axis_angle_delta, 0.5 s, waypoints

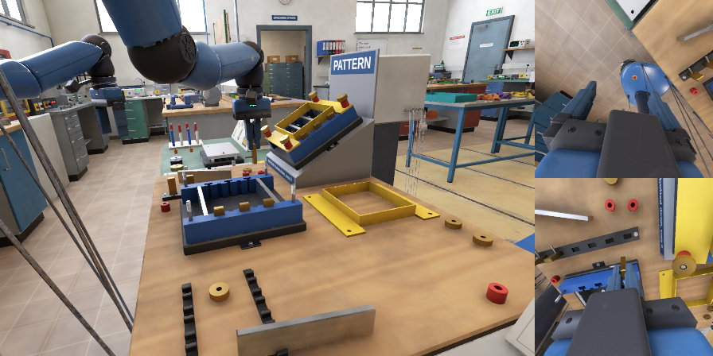R 528 -82 134, 1 0 -100, 79 -62 1, 9. L 337 299 175, 0 0 -100, 0 -100 0, 94. Base. Camera -64 -588 313, 74 58 -34, 60 -80 -4

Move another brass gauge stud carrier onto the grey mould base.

right position: -3.7 -1.6 0.2; rotation: 0.00 0.01 1.00 58.2; gripper: 0.0
left position: 0.0 0.0 0.0; rotation: 0.59 0.77 0.24 0.1
base: 0.0 0.0 0.0
